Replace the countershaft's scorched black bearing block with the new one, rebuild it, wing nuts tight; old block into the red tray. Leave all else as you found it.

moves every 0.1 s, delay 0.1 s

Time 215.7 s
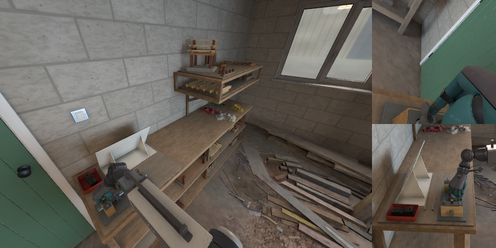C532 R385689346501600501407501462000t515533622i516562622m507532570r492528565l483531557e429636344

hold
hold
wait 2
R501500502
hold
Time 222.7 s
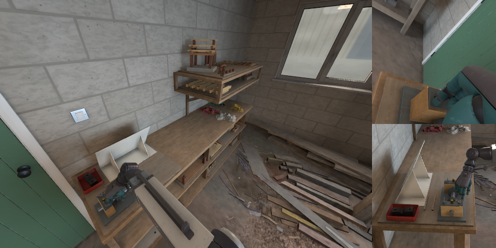C532 R398692347500600500407500462026t515516622i514578623m506536587r492531578l482532570e440639344

R471500503
R478500518i500505500
R493500528i499507500
R508500528i499507500
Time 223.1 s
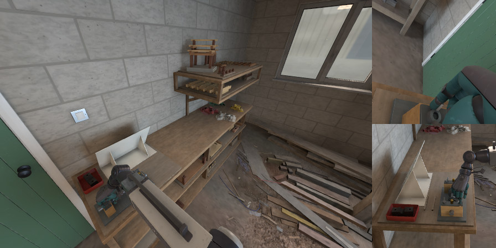C532 R389692346501600500408501461023t515516622i516574623m506536587r492531578l482532570e431639345

R517500521
R520501510
R520501499i499495500
R516500494i500494500
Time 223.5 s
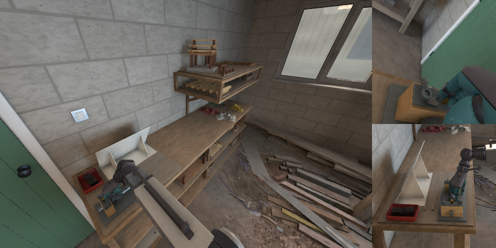C532 R393692354500600500408500462029t515516622i515584623m506536587r492531578l482532570e435639351

R510500495i501492500
Ri502492500
Ri502492500
Ri502492500
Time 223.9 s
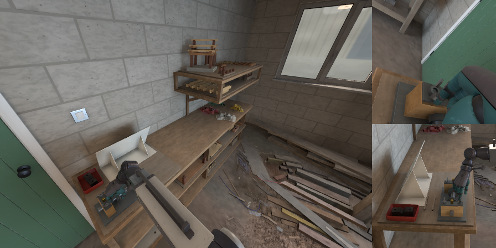C532 R397692352500600500407500462028t515516622i513582622m506536587r492531578l482532570e439639349

R502500498i503492500
R503500496
R504500495
R504500494
